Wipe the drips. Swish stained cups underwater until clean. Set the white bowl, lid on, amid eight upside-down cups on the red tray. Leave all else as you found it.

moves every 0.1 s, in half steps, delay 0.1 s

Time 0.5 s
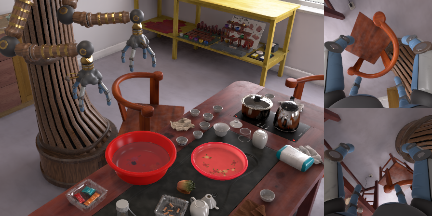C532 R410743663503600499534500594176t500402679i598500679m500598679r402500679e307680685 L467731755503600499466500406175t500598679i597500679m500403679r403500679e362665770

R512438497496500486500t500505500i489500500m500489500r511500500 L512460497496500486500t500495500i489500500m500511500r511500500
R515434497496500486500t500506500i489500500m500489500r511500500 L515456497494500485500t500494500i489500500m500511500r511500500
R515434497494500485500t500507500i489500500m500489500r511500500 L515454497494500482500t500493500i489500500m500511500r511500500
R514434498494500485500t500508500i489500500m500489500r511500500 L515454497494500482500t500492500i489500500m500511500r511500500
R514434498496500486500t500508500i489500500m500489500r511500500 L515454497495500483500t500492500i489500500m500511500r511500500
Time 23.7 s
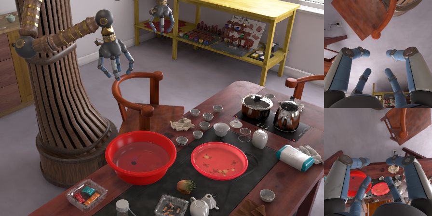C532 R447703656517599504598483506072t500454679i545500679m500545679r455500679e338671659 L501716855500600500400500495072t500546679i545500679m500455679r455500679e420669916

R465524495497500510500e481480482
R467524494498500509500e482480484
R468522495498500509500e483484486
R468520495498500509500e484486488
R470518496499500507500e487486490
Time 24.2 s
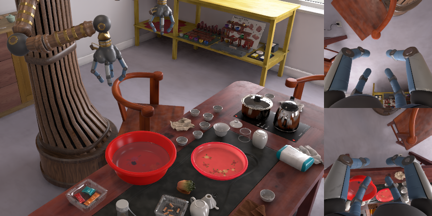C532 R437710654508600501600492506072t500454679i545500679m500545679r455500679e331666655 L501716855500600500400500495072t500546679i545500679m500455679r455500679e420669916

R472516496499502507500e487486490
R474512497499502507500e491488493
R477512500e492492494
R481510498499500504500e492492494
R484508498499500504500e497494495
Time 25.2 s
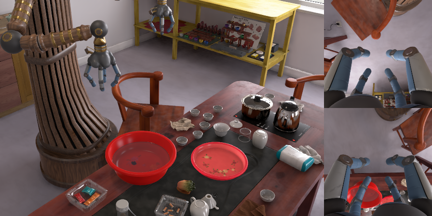C532 R428716653500600500600500505072t500454679i545500679m500545679r455500679e325662652 L501716855500600500400500495072t500546679i545500679m500455679r455500679e420669916

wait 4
R498498499
hold
hold
hold
B500498500
B501492500
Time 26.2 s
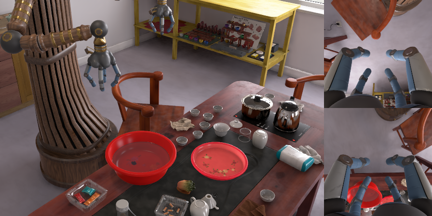C532 R429715653500600500600500505072t500454679i545500679m500545679r455500679e325662652 L501716855500600500400500495072t500546679i545500679m500455679r455500679e420669916

R497500500 B501483499
B502474499
B503467499
B503460498
B503453498
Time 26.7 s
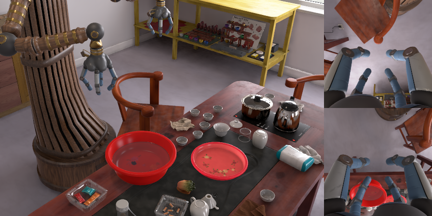C532 R425715640500600499600500505072t500454679i545500679m500545679r455500679e322662642 L498716842500600500400500495072t500546679i545500679m500455679r455500679e417669906

B504447498
B505443498
B505440498
B505438498
B505436497
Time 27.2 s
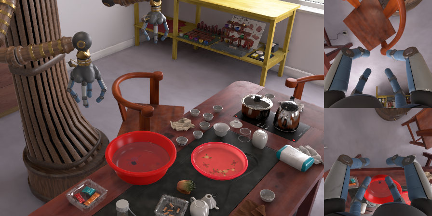C532 R415715610500600500600500504072t500454679i545500679m500545679r455500679e313662614 L490716812500600500400500496072t500546679i545500679m500455679r455500679e410669877

B505435497
B505435497
B505437498
B504440498
B504444498
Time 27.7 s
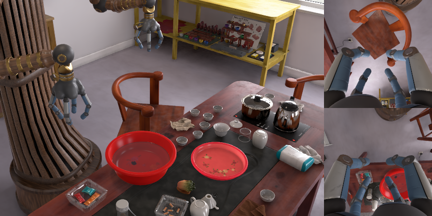C532 R404716575500600500600500503072t500454679i545500679m500545679r455500679e302662580 L481715776500600500400500497072t500546679i545500679m500455679r455500679e401669842

B504449497
B504455498
B503461499
B502468499
B502476499
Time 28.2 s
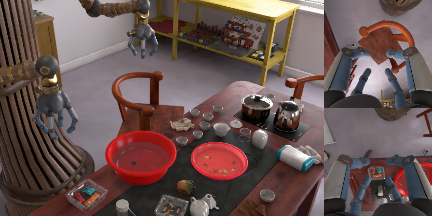C532 R395716550500600500600500502072t500454679i545500679m500545679r455500679e293662555 L474715750500600500400500498072t500546679i545500679m500455679r455500679e394669816

B502484499
B501492500
B502498500
B506500499
B513499499
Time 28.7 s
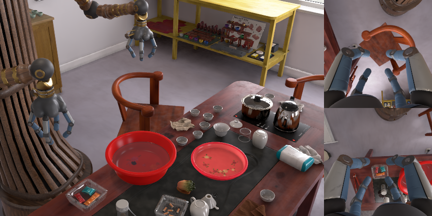C532 R394715545500600500600500502072t500454679i545500679m500545679r455500679e291662547 L472715745500600500400500498072t500546679i545500679m500455679r455500679e393669808

B520498499
B526497499
B531496498
B535496498
B540496497
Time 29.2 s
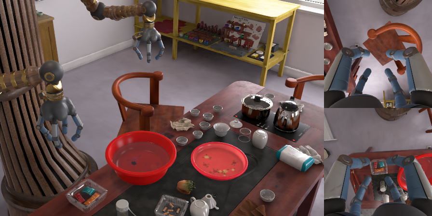C532 R405716538500600500600500501072t500454679i545500679m500545679r455500679e301662542 L485716737500600500400500499072t500546679i545500679m500455679r455500679e404669802

B544496497
B547495497
B550495497
B553495497
B555495497
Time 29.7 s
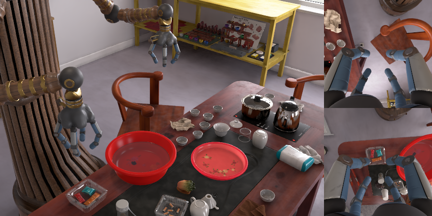C532 R426715525500600500600500500072t500454679i545500679m500545679r455500679e321662531 L508716724500600500400500500072t500546679i545500679m500455679r455500679e427669790

B555494497
B555494496
B554495496
B553495497
B551495497
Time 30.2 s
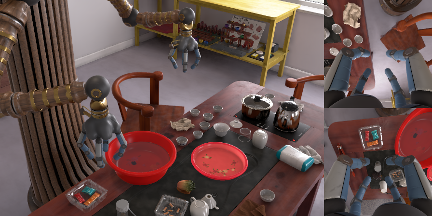C532 R451716510500600500600500499072t500454679i545500679m500545679r455500679e345662517 L535716707500600500400500501072t500546679i545500679m500455679r455500679e455669775

B548495497
B544495497
B541496498
B536496498
B531497498
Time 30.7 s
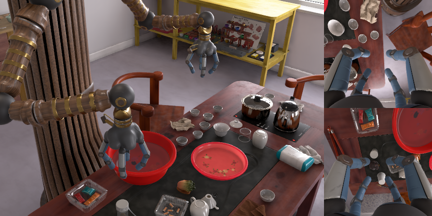C532 R471716497500600500600500498072t500454679i545500679m500545679r455500679e366662505 L557715693500600500400500502072t500546679i545500679m500455679r455500679e478669761

B526497498
B521498499
B514499499
B508499499
hold
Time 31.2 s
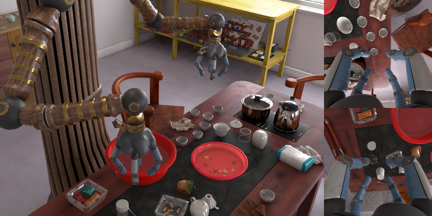C532 R480716491500600500600500497072t500454679i545500679m500545679r455500679e377662498 L568716687500600500400500503072t500546679i545500679m500455679r455500679e491669754

hold
hold
hold
hold
E501500
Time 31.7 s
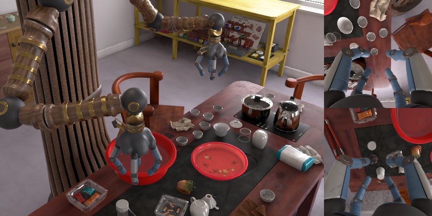C532 R480715491500600500600500497072t500454679i545500679m500545679r455500679e377662498 L568715687500600500400500503072t500546679i545500679m500455679r455500679e491669754

E515507
E542519
E571533
E589541
E585539
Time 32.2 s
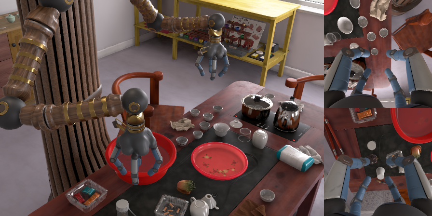C532 R480715490500600500600500497072t500454679i545500679m500545679r455500679e377662498 L568715687500600500400500503072t500546679i545500679m500455679r455500679e491669754

E560528
hold
hold
hold
hold
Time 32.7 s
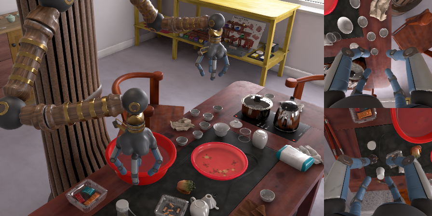C532 R480716490500600500600500497072t500454679i545500679m500545679r455500679e377662498 L568716687500600500400500503072t500546679i545500679m500455679r455500679e491669754

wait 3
R498506501e502508499 L498506501e503508498
R498520501e502522499 L498522501e502522499
R498536501e503536501 L498538501e502536499
R498546501e503542501 L498546501e501542497
R498548501e503544501 L498546501e501544497
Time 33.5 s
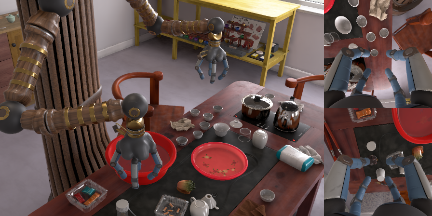C532 R480722490500600500600500497072t500454679i545500679m500545679r455500679e377666498 L568722687500600500400500503072t500546679i545500679m500455679r455500679e491673754

R498546501e503542501 L498544501e502542499
R498536501e503540498 L497536502e503540501
R498520501e504534495 L497522502e507534500
hold
hold
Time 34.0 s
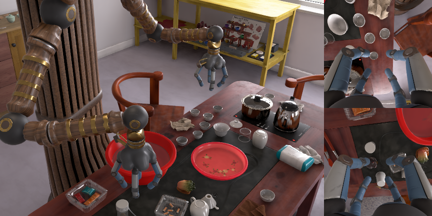C532 R480731490500600500600500497072t500454679i545500679m500545679r455500679e377677498 L568731687500600500400500503072t500546679i545500679m500455679r455500679e491684754

hold
R497502502
hold
L496502498
L488508491e503494505
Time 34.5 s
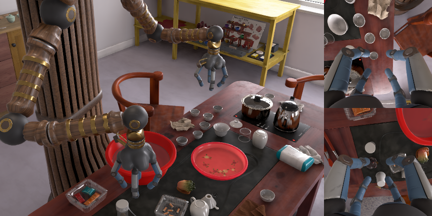C532 R480731491500600500600500497072t500454679i545500679m500545679r455500679e377678498 L568731687500600500400500503072t500546679i545500679m500455679r455500679e491685754

L476516479e506486515
L461526469e509476523
L447534457e516466528
L438542445e530458529
L434546441e530470515
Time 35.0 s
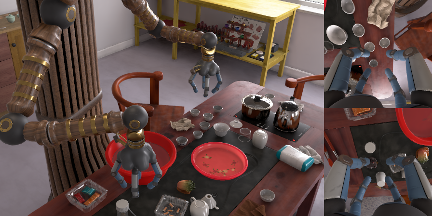C532 R480731491500600500600500497072t500454679i545500679m500545679r455500679e377678498 L558738678501600500400501502072t500546679i545500679m500455679r455500679e493680758

L431548441e511502491
L431546441
L431546441
L436544445
R498498501 L442540451
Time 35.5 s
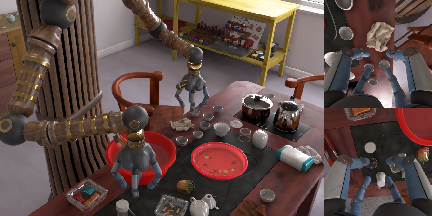C532 R480731490500600500600500497072t500454679i545500679m500545679r455500679e377678498 L540752662500600500400500502072t500546679i545500679m500455679r455500679e495681756

L455532461
L469520474
L482510485
L491504496
hold
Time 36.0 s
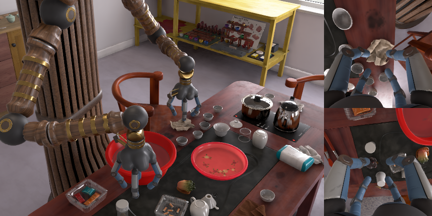C532 R480731490500600500600500497072t500454679i545500679m500545679r455500679e377678498 L531758653500600500400500503072t500546679i545500679m500455679r455500679e493687750

hold
hold
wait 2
L501500502
hold
hold
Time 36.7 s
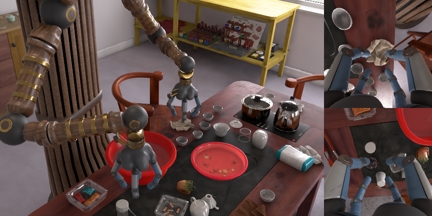C532 R480731490500600500600500497072t500454679i545500679m500545679r455500679e377678498 L531758654500600500400500503072t500546679i545500679m500455679r455500679e493687751

L498508504t500497500i498500500m500502500r502500500
L498520504t500497499i496500499m500504499r504500499
L498534504t500493498i490500497m500510497r510500497
L497544502t500498499i498500499m500502499r502500499
L497548502t500496499i495500499m500505499r505500499
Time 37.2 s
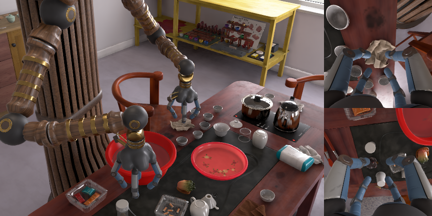C532 R480731490500600500600500497072t500454679i545500679m500545679r455500679e377678498 L531764654500600500400500503060t500541678i539500677m500461677r461500677e492687751

L499544503t500502501i504500502m500496502r496500502
L498532501
L497520499t500503501
hold
hold
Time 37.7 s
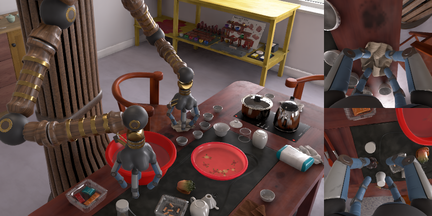C532 R480731490500600500600500497072t500454679i545500679m500545679r455500679e377678498 L531773654500600500400500503065t500542678i542500679m500458679r458500679e491688749

hold
L499502503t500496500i495500500m500505500r505500500
L499508503
L498512501t500496500i495500500m500505500r505500500
L498516501t500496500i495500500m500505500r505500500
